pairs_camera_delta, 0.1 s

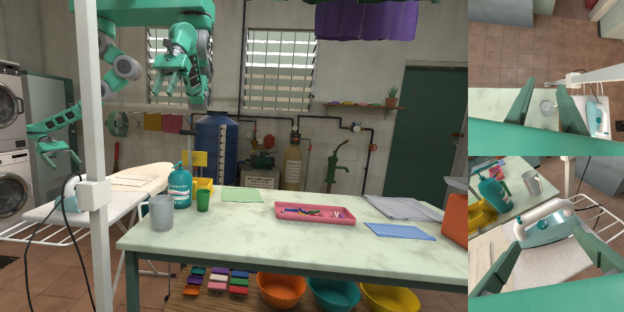R -785 40 1062, 73 66 -19, -38 16 -91, 103. L -224 -191 703, -20 92 -34, -96 -10 27, 40. Base. Camera 488, 5 -98 -18

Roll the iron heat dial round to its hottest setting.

done
